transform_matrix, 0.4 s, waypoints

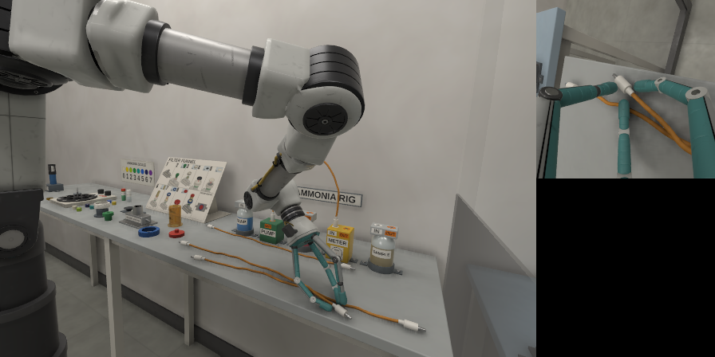R 459 -453 17, -16 -67 -72, 18 70 -69, 22, tips 0 -19 199, 18 9 199, -13 5 198. Base. Camera -36 -650 358, 77 62 -14, 63 -77 3
matrix: -0.971 0.181 -0.158 0.459 0.239 0.699 -0.674 -0.453 -0.012 -0.692 -0.722 0.017; gripper: 0.022; thumb: 0.000 -0.019 0.199; index: 0.018 0.009 0.199; middle: -0.013 0.005 0.198
base: 0.000 0.000 0.000

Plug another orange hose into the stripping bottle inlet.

matrix: -0.970 0.178 -0.163 0.458 0.241 0.698 -0.674 -0.454 -0.006 -0.694 -0.720 0.015; gripper: 0.010; thumb: 0.000 -0.018 0.199; index: 0.000 0.000 0.193; middle: 0.015 -0.007 0.185
